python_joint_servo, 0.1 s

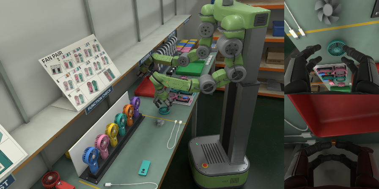R joints 29 6 42 47 157 75 72, 612 -500 31, 45 -29 -84, 52 86 -2, 6, tips 18 -6 130, 18 16 129, -18 6 130, -18 -6 130. L joints -6 -17 70 55 77 -151 -143, 451 102 81, -15 -20 -97, 80 -60 0, 56, tips 18 36 146, 18 -36 147, -18 -36 147, -18 36 147. Torso joints 717. Base. Camera 555 1301 913, 3 -86 -51, -99 3 -10
right.servo_j([0.500, 0.105, 0.738, 0.828, 2.732, 1.302, 1.252])
right.gripper.move(0.006)
right.move_thumb(0.018, -0.006, 0.130)
right.move_index(0.018, 0.016, 0.129)
right.move_middle(-0.018, 0.006, 0.130)
right.move_ring(-0.018, -0.006, 0.130)
left.servo_j([-0.105, -0.298, 1.215, 0.956, 1.343, -2.643, -2.490])
left.gripper.move(0.056)
left.move_thumb(0.018, 0.036, 0.146)
left.move_index(0.018, -0.036, 0.147)
left.move_middle(-0.018, -0.036, 0.147)
left.move_ring(-0.018, 0.036, 0.147)
torso.move(0.717)
base.move(0.000, 0.000, 0.000)

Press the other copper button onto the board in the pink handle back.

right.servo_j([0.428, -0.120, 0.751, 1.066, 2.518, 1.078, 1.625])
right.gripper.move(0.000)
right.move_thumb(0.018, -0.004, 0.128)
right.move_index(0.018, 0.012, 0.127)
right.move_middle(-0.018, 0.000, 0.126)
right.move_ring(-0.018, 0.000, 0.126)
left.servo_j([-0.105, -0.297, 1.214, 0.956, 1.343, -2.642, -2.491])
left.move_thumb(0.018, 0.036, 0.147)
